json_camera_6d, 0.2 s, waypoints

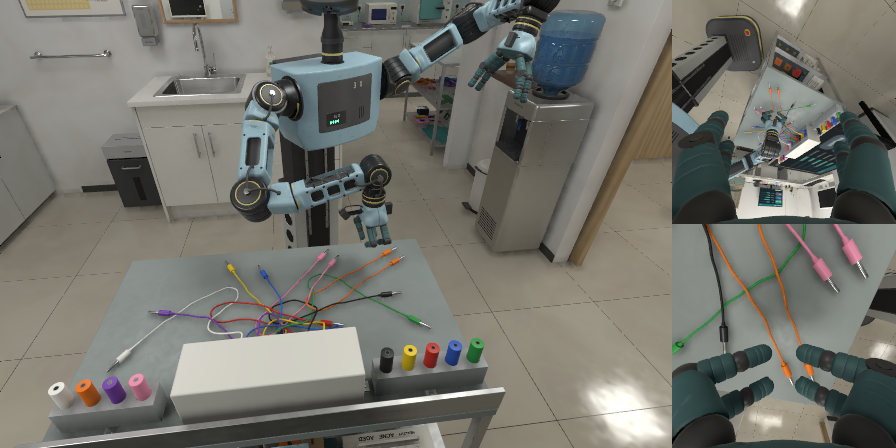R 96 56 1035, 0 83 55, -32 -52 79, 20, tips 19 -18 109, 19 18 109, -19 19 109, -19 -18 109. L 411 -341 953, -32 88 33, 57 47 -67, 112, tips 19 66 131, 19 -66 131, -19 -66 131, -19 66 131. Base. Camera 734, -1 -82 -57
{"right": {"position": [0.096, 0.056, 1.035], "rotation": [-0.949, 0.177, -0.261, -0.316, -0.524, 0.791], "gripper": 0.020, "thumb": [0.019, -0.018, 0.109], "index": [0.019, 0.018, 0.109], "middle": [-0.019, 0.019, 0.109], "ring": [-0.019, -0.018, 0.109]}, "left": {"position": [0.411, -0.341, 0.953], "rotation": [0.751, 0.027, 0.659, 0.574, 0.465, -0.674], "gripper": 0.112, "thumb": [0.019, 0.066, 0.131], "index": [0.019, -0.066, 0.131], "middle": [-0.019, -0.066, 0.131], "ring": [-0.019, 0.066, 0.131]}, "base": [0.000, 0.000, 0.000]}

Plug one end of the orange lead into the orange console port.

{"right": {"position": [0.141, 0.030, 1.091], "rotation": [-0.820, 0.325, -0.471, -0.572, -0.466, 0.675], "gripper": 0.020, "thumb": [0.019, -0.018, 0.109], "index": [0.019, 0.018, 0.110], "middle": [-0.019, 0.019, 0.109], "ring": [-0.019, -0.018, 0.109]}, "left": {"position": [0.411, -0.341, 0.953], "rotation": [0.751, 0.027, 0.660, 0.574, 0.466, -0.673], "gripper": 0.112, "thumb": [0.019, 0.066, 0.131], "index": [0.019, -0.066, 0.131], "middle": [-0.019, -0.066, 0.131], "ring": [-0.019, 0.066, 0.131]}, "base": [0.000, 0.000, 0.000]}
